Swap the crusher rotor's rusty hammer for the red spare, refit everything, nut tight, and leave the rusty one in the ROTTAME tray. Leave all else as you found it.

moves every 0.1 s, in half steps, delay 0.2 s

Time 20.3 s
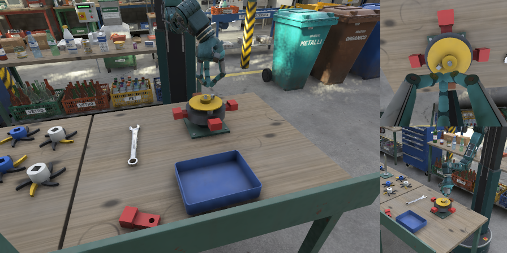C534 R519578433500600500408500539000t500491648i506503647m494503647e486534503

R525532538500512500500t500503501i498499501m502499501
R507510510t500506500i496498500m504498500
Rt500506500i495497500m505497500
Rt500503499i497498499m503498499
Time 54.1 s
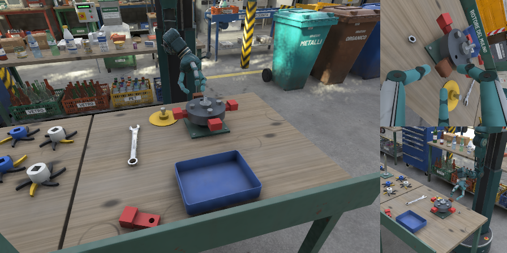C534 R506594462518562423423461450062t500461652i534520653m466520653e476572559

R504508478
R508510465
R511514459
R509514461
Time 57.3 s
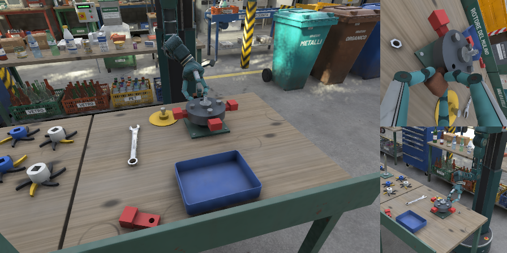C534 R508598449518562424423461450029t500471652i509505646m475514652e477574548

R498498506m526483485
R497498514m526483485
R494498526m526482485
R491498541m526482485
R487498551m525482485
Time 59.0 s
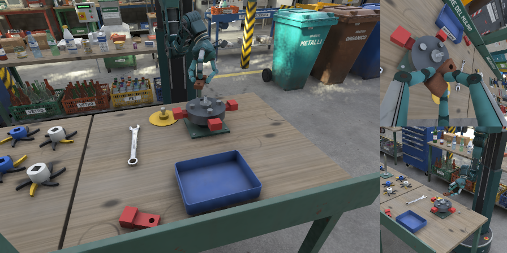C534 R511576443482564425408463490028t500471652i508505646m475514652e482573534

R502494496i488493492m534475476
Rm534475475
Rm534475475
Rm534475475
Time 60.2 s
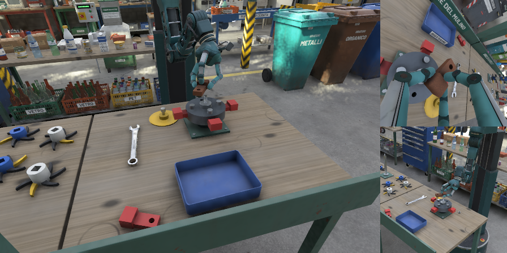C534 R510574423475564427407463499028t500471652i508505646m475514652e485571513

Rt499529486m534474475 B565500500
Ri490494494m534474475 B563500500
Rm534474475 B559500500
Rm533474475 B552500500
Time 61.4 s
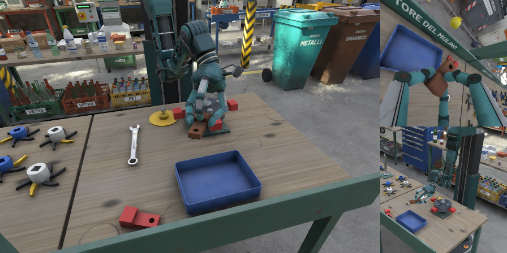C534 R507575369476564427407463498028t500471652i509505646m475514652e480571457

Rt499529485i491495495m533474475
Rt499529485m533474475
Rt499529485m533473475
Rt499529485m533473475
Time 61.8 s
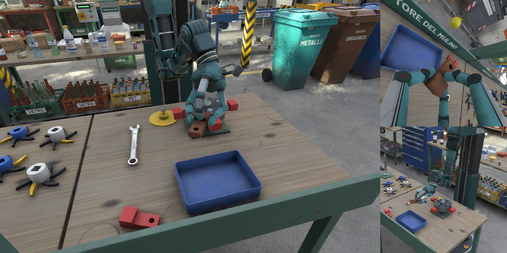C534 R507575369476564427407463498028t500471652i509505646m475514652e480571457

Rt499529485m533473475
Rt499529485m533473475
R502502494500506500500t499529485m533473475
R505508486500516500500t499529485i492495495m532473475
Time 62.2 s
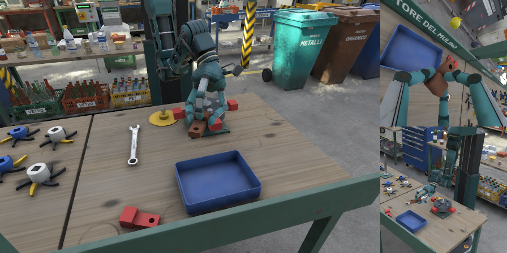C534 R507574369476564427407463498028t500471652i509505646m475514652e480571457

R512518467502526500500t499529485m532473475
R517530449502532500500t499529485m532473475
R520538435502536498500t499529485m532473475
R519540431502538498500t499529485i492496496m532473475
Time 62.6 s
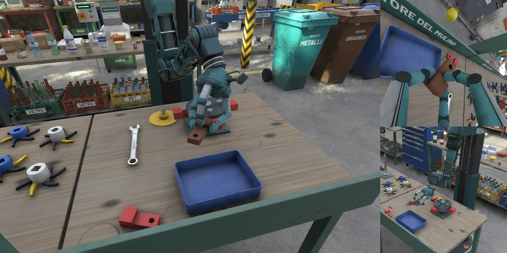C534 R508578364465565432408462511028t500471652i509505646m475514652e483570454

R519540431502538498500t499529485m532473475
R520538437502538500500t499529485m532473475
R515526453500532500500t499529485m532473475
R510514471500522498500t499529485m532473475
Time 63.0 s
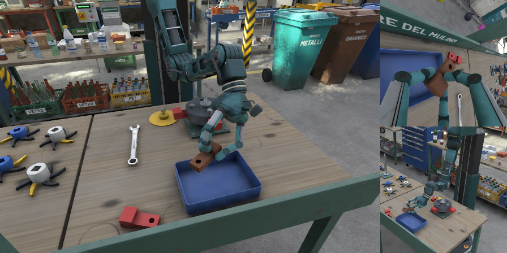C534 R511587349448566446415463536028t500471652i509505647m475514652e492565442

R503506488500512498500t499529485m532473475
Rt499529485m532473475
Rt499529485m532472475
R500496502t499529485m532472475
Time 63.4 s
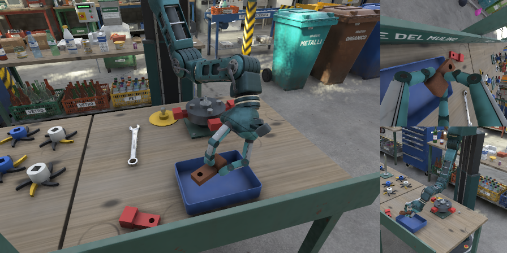C534 R513591344441567455421462548028t500471652i509505647m475514652e498558433

Rt499529485m532472475
R504508502t499529485i493496496m532472475
R506520506t499529485m532472475
R511536509t499529485m532472475
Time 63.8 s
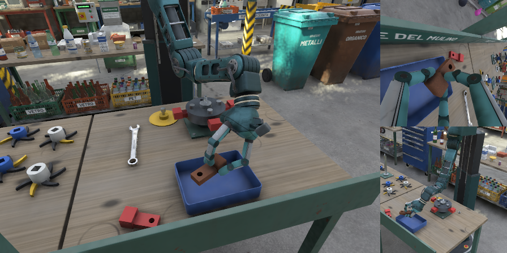C534 R513591344441567455421463548028t500471652i509505647m475514652e498558433

R513550511t499529485m532472475
R509556507t499529485m532472475
R502556504t499529485m532472475
R500546502t499529485m532472475
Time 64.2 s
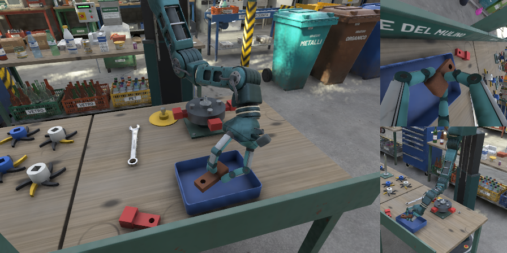C534 R515601345441567455421462548028t500471652i509505647m475514652e498559434

R500534502500500498500t499529485m532472474
R502520500t499529486m532472475
R500512500t499529485i494497497m532472475
R500504500t499529485m532472475
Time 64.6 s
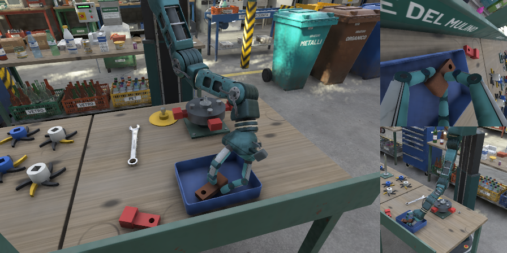C534 R515610346441567455421463548028t500471652i509505647m475514652e498559435

R500500502t499529485m532472475
Rt499529485m532472475
Rt499529485m532472475
R500498500t499525488i495497497m529475479
Rt500511496i498499499m513489494
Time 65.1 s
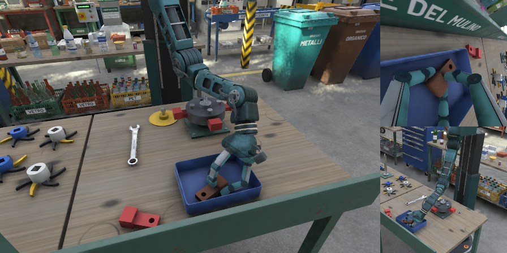C534 R515612346441567455421463548028t500471652i509505647m475514652e498559435

Rt500499500i501500500m500500501
Rt500499500m499500500
Rt500499499i502501500m499500499
Rt500499499i503502500m499500499
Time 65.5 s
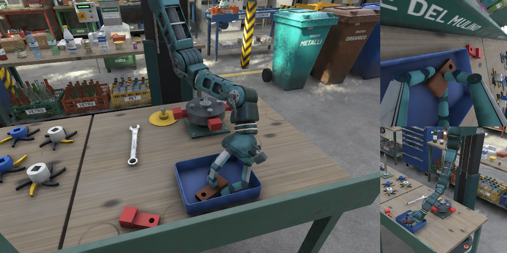C534 R515612345441567455421463548030t500470652i509505647m474515653e498559434

Rt500497500i505503501m497502499
Rt500491501i516509504m494504500
Rt500493501i517510505m495503500
Rt500497500i515508503m498501500
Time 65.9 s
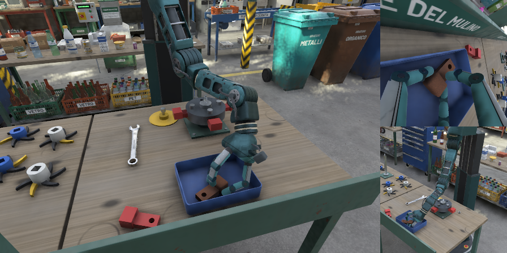C534 R515611345441567455421463548036t500467652i512507647m472516652e498559434

Ri509505502
hold
Rt500499501
hold
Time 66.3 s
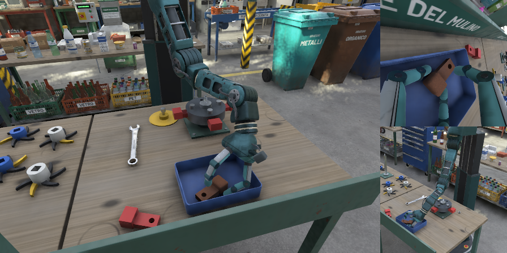C534 R515611345441567455421463548056t500462652i530517652m467519652e498559434

hold
R498492500
R498478500t500498500
R500458498t500500499
R500442498500502500500t500501500
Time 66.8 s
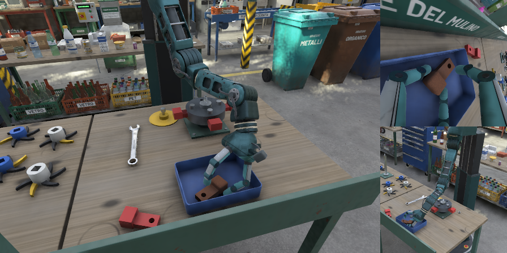C534 R515610346441567455421463548058t500462653i532518652m468519652e498559435

R492434497501506492500
R477436492503514482500t500501500
R442456474506528466500
R409478458507538453500
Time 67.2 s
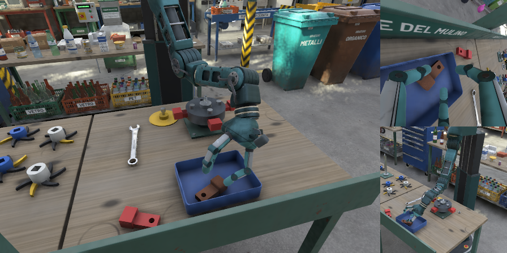C534 R514598345443570457420466550058t500462653i532518652m468519652e498559434

R391496453507540449500
R387504454507538449500
R387508454507538451500
R389512454507538451500
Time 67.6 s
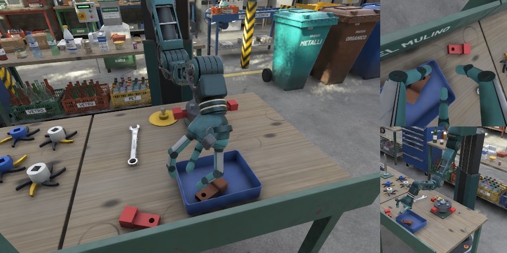C534 R495595337461588474429489570057t500463652i532518652m468519652e488558427

R391514453507538449500
R395514457507538449500
R422510469505532460500
R455506483502524472500
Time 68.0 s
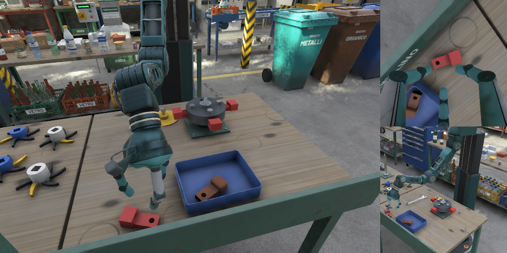C534 R472597327491599486452508587057t500463652i532518652m468519652e472552417

R483502493499512486500
R496500498500504496500
hold
hold
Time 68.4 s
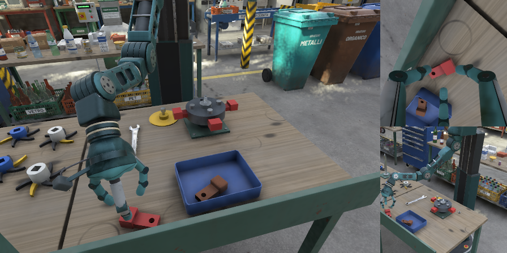C534 R463599324508599488468514594057t500463652i532518652m468519652e463547413

hold
hold
R502500500
R504502500
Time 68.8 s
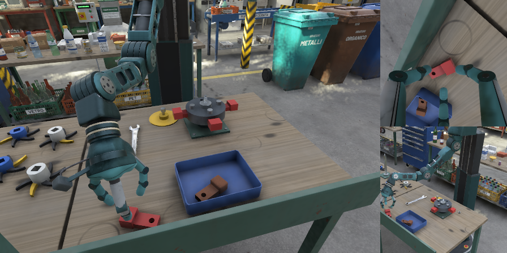C534 R463599324508599489468513594057t500463652i532518652m468519652e463547412

hold
hold
hold
R498512502
R496528504
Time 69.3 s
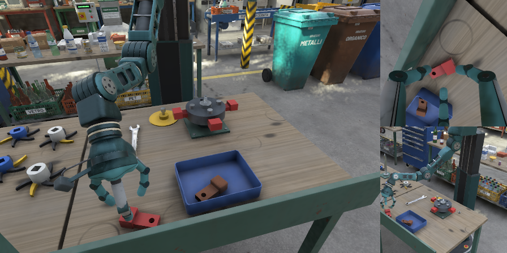C534 R464599324508599489468513594057t500463652i532518652m468519652e463547412

R494542504
R496548504
R496546504
R498538502
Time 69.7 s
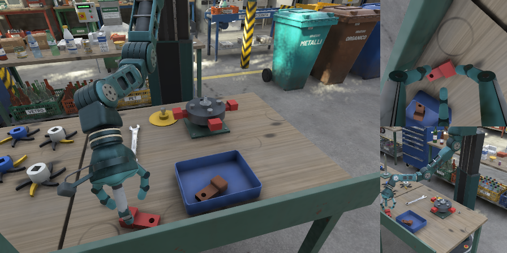C534 R463604325508599489468513594057t500463652i532518652m468519652e463547413

R500526500
R500518500
R500510500
R500502500500502500500
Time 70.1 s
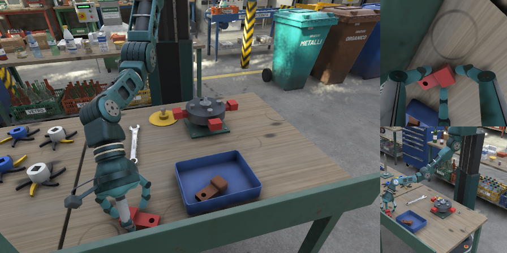C534 R463613325508599489468513594057t500463652i532518652m468519652e462547413

hold
R500500500
Rt500502500i498499500m502499500
Rt500505500i496498500m504498500
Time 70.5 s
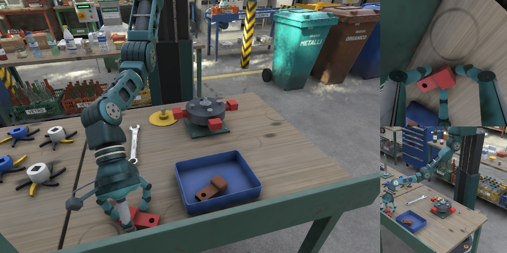C534 R463614325508599489468513594057t500463652i532518652m468519652e462547412

Rm504498500
Rt500505500i496498500m504498500
Rt500505500i496498500m504498500
Rt500505500i496498500m504498500
Rt500499500i496498500m504498500
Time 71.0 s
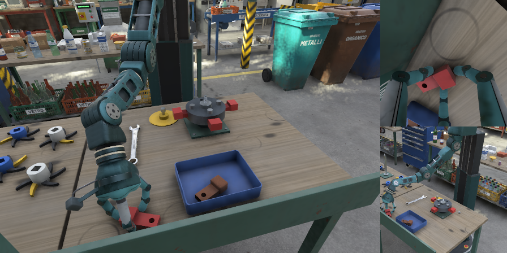C534 R463614325508599489468513594048t500468652i528516652m472516652e462547412

Rt500499500i496498500m499500500
Ri496498500
Rt500502499i499499499m502499499
Rt500513496i486492494m516491494
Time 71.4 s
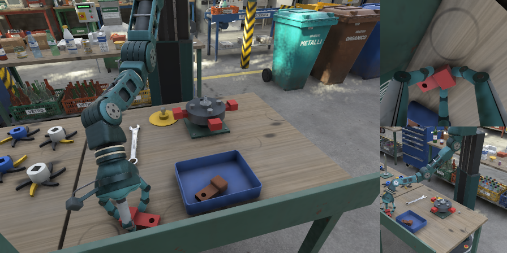C534 R463614325508599489468513594043t500468653i523513653m473516653e462547412

Rt500523490i474485485m529483485
Rt500529486i467481477m536480477
Rm535480478
Ri469482478
Ri469482479
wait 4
R500496500
hold
hold
R500486500
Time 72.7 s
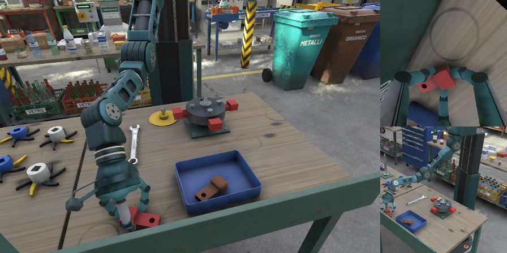C534 R463614325508599489468513594037t500471652i520512651m475514652e462547412

R500472500
R500448500
R500428500
R500428502
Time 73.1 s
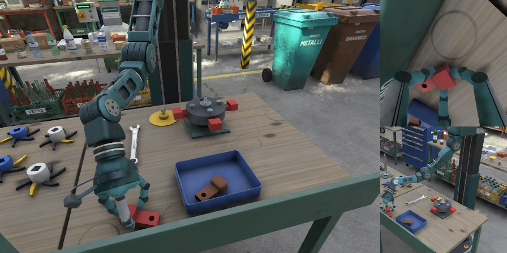C534 R463611325508599489468513594037t500471652i520512651m475514652e462547413

R500444502
R500470500
R500488500
hold
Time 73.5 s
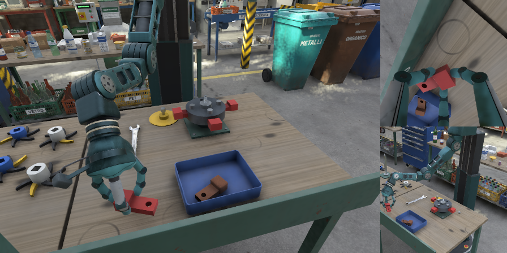C534 R463598325508599489469513594037t500471652i520512651m475514652e463548414

hold
R500496500
hold
B497500500
B490500500
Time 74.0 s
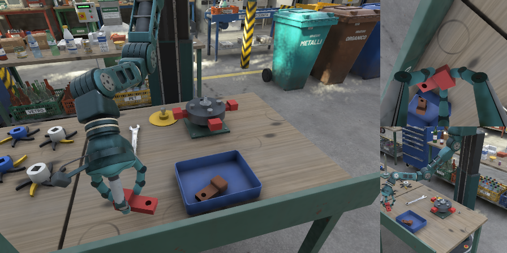C534 R463598325507599489468513594037t500471652i520512651m475514652e463548413

B479500500
B467500500
B456500499
Ri470483480m535480477 B448500499
